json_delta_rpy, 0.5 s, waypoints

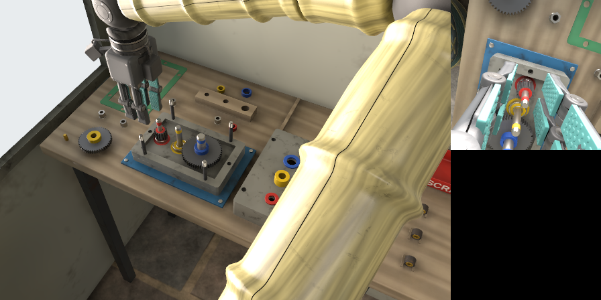R 665 -22 118, 0 0 -100, 96 -27 0, 31. Camera 116 -295 707, 62 12 -77, 20 -98 0

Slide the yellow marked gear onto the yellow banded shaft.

{"arm": {"position": {"x": -21.2, "y": 97.8, "z": -0.1}, "rotation": {"roll": 0.0, "pitch": 0.0, "yaw": 0.5}, "grip": 0.32}}
